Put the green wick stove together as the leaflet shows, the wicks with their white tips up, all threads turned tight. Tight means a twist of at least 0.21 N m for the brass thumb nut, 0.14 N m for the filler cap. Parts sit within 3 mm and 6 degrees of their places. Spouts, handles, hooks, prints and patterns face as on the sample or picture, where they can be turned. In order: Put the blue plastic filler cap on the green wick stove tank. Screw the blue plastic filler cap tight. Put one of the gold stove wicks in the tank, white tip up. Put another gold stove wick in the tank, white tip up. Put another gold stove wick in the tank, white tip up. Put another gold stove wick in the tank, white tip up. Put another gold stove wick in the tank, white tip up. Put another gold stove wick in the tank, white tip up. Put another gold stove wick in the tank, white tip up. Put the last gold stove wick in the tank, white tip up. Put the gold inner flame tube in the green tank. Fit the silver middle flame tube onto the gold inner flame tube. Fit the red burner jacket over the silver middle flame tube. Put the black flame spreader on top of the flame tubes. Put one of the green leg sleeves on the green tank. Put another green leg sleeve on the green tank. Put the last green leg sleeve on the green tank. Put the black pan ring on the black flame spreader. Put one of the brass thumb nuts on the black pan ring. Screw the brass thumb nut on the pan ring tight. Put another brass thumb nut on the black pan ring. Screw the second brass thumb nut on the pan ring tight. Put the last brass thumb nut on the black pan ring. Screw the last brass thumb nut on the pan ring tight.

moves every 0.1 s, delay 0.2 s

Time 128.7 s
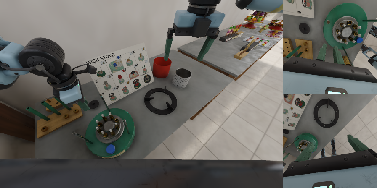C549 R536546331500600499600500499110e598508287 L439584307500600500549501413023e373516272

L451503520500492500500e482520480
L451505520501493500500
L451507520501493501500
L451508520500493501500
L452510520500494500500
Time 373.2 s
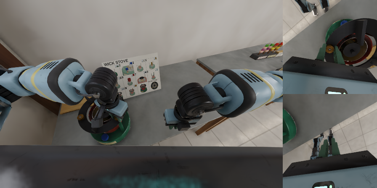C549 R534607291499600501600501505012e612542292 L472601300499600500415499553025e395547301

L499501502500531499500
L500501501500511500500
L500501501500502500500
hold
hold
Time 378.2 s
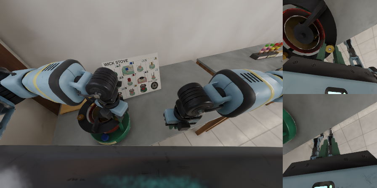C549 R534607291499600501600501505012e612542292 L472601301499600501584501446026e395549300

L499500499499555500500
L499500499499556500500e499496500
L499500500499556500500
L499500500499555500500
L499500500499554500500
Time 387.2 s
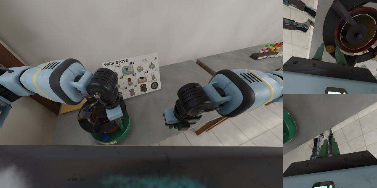C549 R534607291499600501600501505012e612542292 L472601301499600501451499587036e395546301

L500500500500445501500
L501499500501445500500
L500500500501445500500
L500501500500445500500e500500499
R500500500 L500501500500445500500
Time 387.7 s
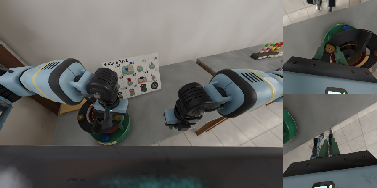C549 R534607291499600501600501505012e612542292 L472601300499600501400499504036e395547301

L500500500500445500500
L500500500500445500500
L500499501501446501500
L500500500501446501500e501499501
L500500500500445500500
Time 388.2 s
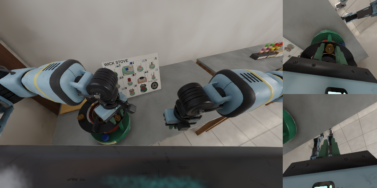C549 R534607291499600501600501505012e612542292 L472601300500600500446500416036e395548301

L500500500500444500500
L500500500500445500500
L500500500501445500500
L500500500501445501500e500499500
L500500500500445501500
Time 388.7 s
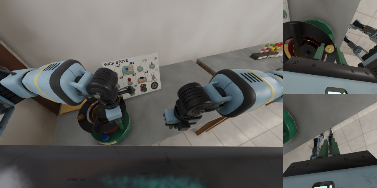C549 R534607291499600501600501505012e612542292 L472601300499600500545500410036e395549301

L500500500500445500500
L500501500500445500500
L500500500500445501500
L500500500500445501500e501500501
L500500500501445500500
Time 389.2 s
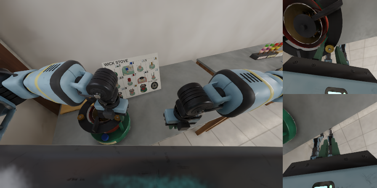C549 R534607291499600501600501505012e612542292 L472602301499600500600501493036e395551300

L500500500501445500500
L500500499500449500500
L500500500500468500500
hold
L500500500
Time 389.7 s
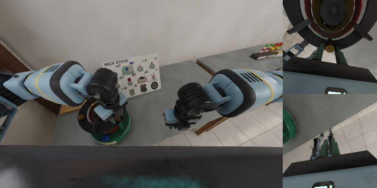C549 R534607291499600501600501505012e612542292 L472601300500600500558500581036e395552300

hold
L500500500500500500484
L500500500500502500500
L500500500500508500500
L500500500500526500500e500495501
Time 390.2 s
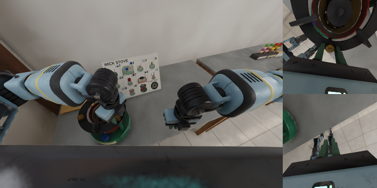C549 R534607291499600501600501505012e612542292 L472601300500600501550500587026e395552300

L500500500499545500500
L500500500499554500490
L500500500500555500500
L500500500500554500500
L500500500500555499500e500495500
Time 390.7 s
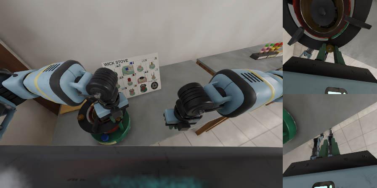C549 R534607291499600501600501505012e612542292 L472601300499600500590501544026e395551300

L500500500500555499500
L500500500499555499500
L500500500499555500500
L500500500500555499500e500497499
L501500500499555499500
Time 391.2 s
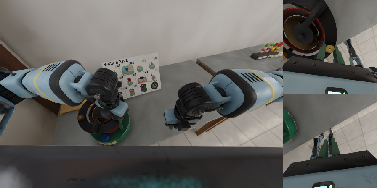C549 R534607291499600501600501505012e612542292 L472601300499600500584501446026e395549300

L501500500499555500500
L501500500499555499500
L501500500499555499500e499496500
L501500500499555499500
L501500500499555500500
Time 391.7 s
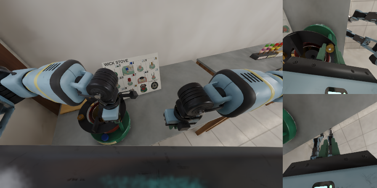C549 R534607291499600501600501505012e612542292 L472601300499600501496501400026e395549301

L500500499499556500500
L500500499499555500500e500497500
L500500499499555500500
L500500499499555500500
L500500499499555500500
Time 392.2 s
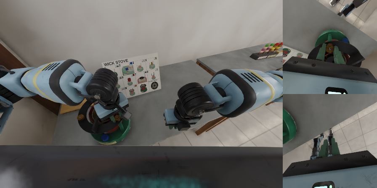C549 R534607291499600501600501505012e612542292 L472601300499600501412499453025e395547301

L500500499499555500500e500497500
L500500499499555500500
L500500499499555500500
L500500499499555500500
L500500499499552500500e500497500
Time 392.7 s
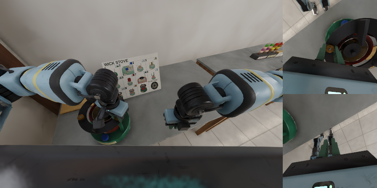C549 R534607291499600501600501505012e612542292 L472602301499600501415499552025e395547301

L500500499499533500500
hold
hold
L500500499499500500500
hold
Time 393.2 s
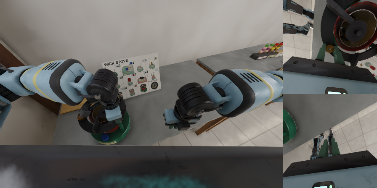C549 R534607291499600501600501505012e612542292 L472602301499600501469499595025e395546301

hold
L500499499499497500510
L500499499499492500500
L500499499500474500500
L500499499500456500500
L500499500500447500500
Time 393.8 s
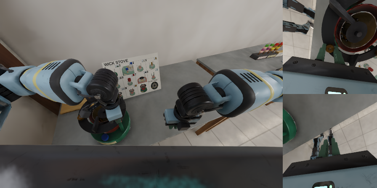C549 R534607291499600501600501505012e612542292 L472602301499600501460499591025e395546301

L500500501500445500500e500500500
L500500501500446500500
L500500500500446500500
L500501500500446500500
L500500500500446500500e500500500
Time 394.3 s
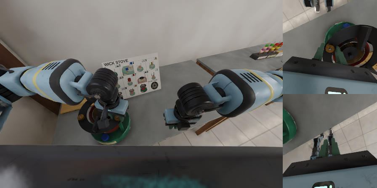C549 R534607291499600501600501505012e612542292 L472601301499600500401499517035e395547301

L500500500500446501500
L500500500500445501500
L500500500501446500500
L500500500501446500500
L500500500500446500500e500500500
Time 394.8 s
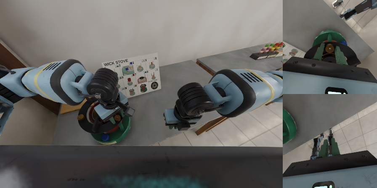C549 R534607291499600501600501505012e612542292 L472601300499600500434499425035e395548301

L500500500500446500500
L500500500500446501500
L500500500500446501500
L500500500501446500500
L500500500501446500500e500500500
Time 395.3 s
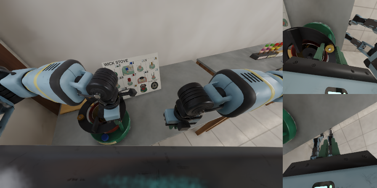C549 R534607291499600501600501505012e612542292 L472601300499600500530500405035e395549301

L500500500500446500500
L500500500500446501500
L500500500500446501500
L500500500501446500500
L500500500501446500500e500500499
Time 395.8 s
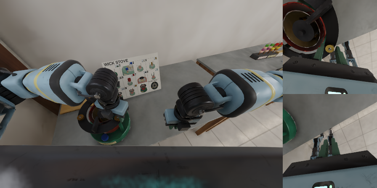C549 R534607291499600501600501505012e612542292 L472601300499600500597501475035e395550300

L500500500500450500500
L500500500500469500500
L500501500500489501500
L500500500500498500500
hold
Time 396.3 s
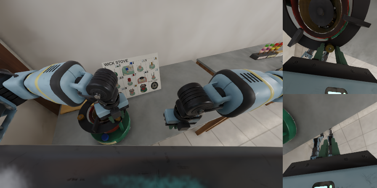C549 R534607291499600501600501505012e612542292 L472602301499600501586500551035e395551300

hold
L500500500500503500484
L500500500500508500500
L500500500500525500500
L500500500500543500500
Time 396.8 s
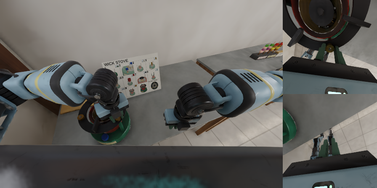C549 R534607291499600501600501505012e612542292 L472602300499600501587500549026e395551300

L500500500499551500500e500495501
L500500500499552500500
L500500500500552500490
L500500500500552500500
L500500500500552499500
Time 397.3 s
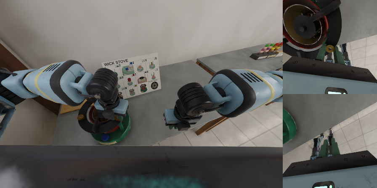C549 R534607291499600501600501505012e612542292 L472601300499600500595501469026e395550300

L500500500499553499500e500496500
L501500500499553500500
L501500500499552500500
L501500500499552499500
L501500500499552499500e499497499
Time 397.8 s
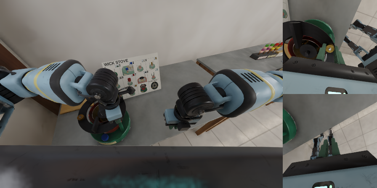C549 R534607291499600501600501505012e612542292 L472601300499600500526501403025e395548301

L501500500499553499500
L501500500499553499500
L501500499499552499500
L501500499499552500500e500497501
L500500499499552500500
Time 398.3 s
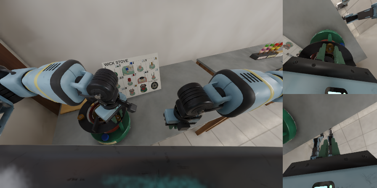C549 R534607291499600501600501505012e612542292 L472602301499600501434500425025e395548301

L500500499499553500500
L500500499499553500500
L500500499499548500500e500497500
L500500499499530500500
L500500499499512500500
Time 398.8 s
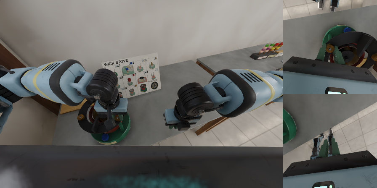C549 R534607291499600501600501505012e612542292 L472602301499600501401499513025e395547301

hold
hold
L500500500500501500510
hold
hold
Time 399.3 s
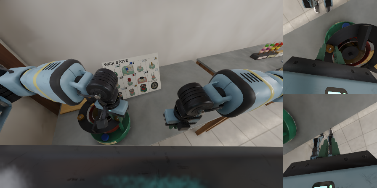C549 R534607291499600501600501505012e612542292 L472602301499600500405499530026e395547301

hold
L500499500
L500494500
L500489500
L499485499
L496482498
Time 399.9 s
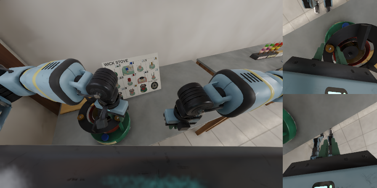C549 R534607291499600501600501505012e612542292 L472601300499600500405499531036e395546301

L487479494
L479477490
L472476487
L469475485
L473478487
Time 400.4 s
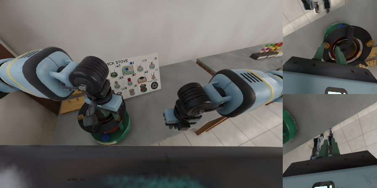C549 R534607291499600501600501505012e612542292 L467590298499600501405499531036e390541298

L479483490
L485489493e488493487
L491493496e492493491
L496497498
hold
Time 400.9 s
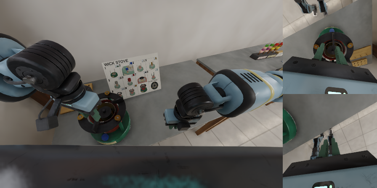C549 R534607291499600501600501505012e612542292 L454580292499600501405499531036e378536287

hold
hold
hold
hold
hold
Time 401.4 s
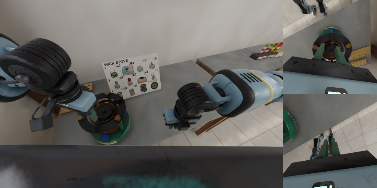C549 R534607291499600501600501505012e612542292 L453579291499600500405499531036e377535286

hold
hold
hold
hold
hold
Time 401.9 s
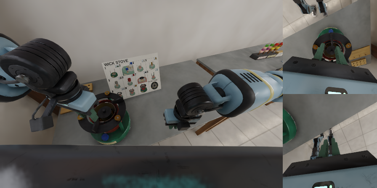C549 R534607291499600501600501505012e612542292 L453579292499600500405499531036e377535286

done
